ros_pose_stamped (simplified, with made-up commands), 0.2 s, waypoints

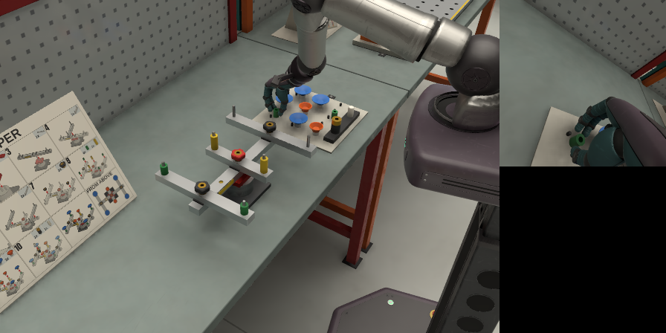R 541 -274 32, 0 0 -100, 87 -50 0, 21, tips 15 29 124, 23 64 125, 7 64 125, -10 40 66, -21 39 60. Base. Camera 165 952 909, 27 -71 -65, -94 -35 0
pose: {position: {x: 0.5410, y: -0.2738, z: 0.0323}, orientation: {x: -0.865, y: -0.502, z: 0.001, w: 0.001}}
gripper: {position: 0.0206}
thumb: {thumb_x: 0.0151, thumb_y: 0.0288, thumb_z: 0.1242}
index: {index_x: 0.0234, index_y: 0.0644, index_z: 0.1254}
middle: {middle_x: 0.0067, middle_y: 0.0642, middle_z: 0.1254}
ring: {ring_x: -0.0097, ring_y: 0.0398, ring_z: 0.0659}
little: {little_x: -0.0210, little_y: 0.0393, little_z: 0.0596}
base: {forward: 0.0000, left: 0.0000, turn_left: 0.000}

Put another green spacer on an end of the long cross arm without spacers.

pose: {position: {x: 0.5410, y: -0.2738, z: 0.0295}, orientation: {x: -0.864, y: -0.503, z: 0.001, w: 0.001}}
gripper: {position: 0.0084}
thumb: {thumb_x: 0.0152, thumb_y: 0.0345, thumb_z: 0.1242}
index: {index_x: 0.0235, index_y: 0.0568, index_z: 0.1255}
middle: {middle_x: 0.0068, middle_y: 0.0561, middle_z: 0.1255}
ring: {ring_x: -0.0098, ring_y: 0.0397, ring_z: 0.0658}
little: {little_x: -0.0207, little_y: 0.0393, little_z: 0.0597}
base: {forward: 0.0001, left: -0.0002, turn_left: 0.000}
